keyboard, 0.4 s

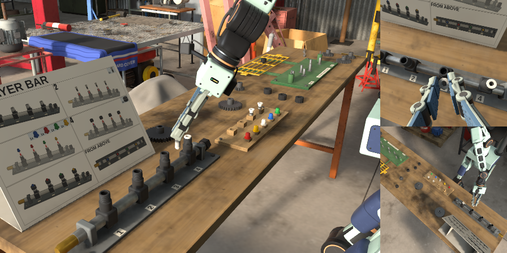R -21 372 808, -49 87 2, 5 1 100, 17. Base. Camera 528, 0 41 91, 100 -1 0

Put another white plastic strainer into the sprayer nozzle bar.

> a23 f2 w1 x17
